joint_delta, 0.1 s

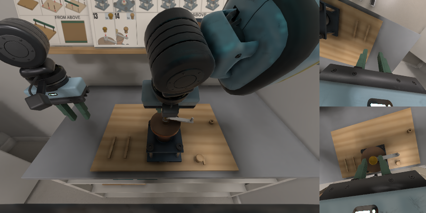R joints 138 18 -90 120 89 -91 -77, 406 -21 1106, 43 -1 -90, -1 -100 0, 33. L joints 150 55 -114 121 112 -86 69, 407 252 1073, 0 -1 -100, -14 99 0, 30. Torso joints 438. Base. Head 0 46. Camera 177 0 1351, 70 0 -72, 0 -100 0

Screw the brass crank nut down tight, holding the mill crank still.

R511498514453577477526500 L494471510495509508522505 B500500500 E500499
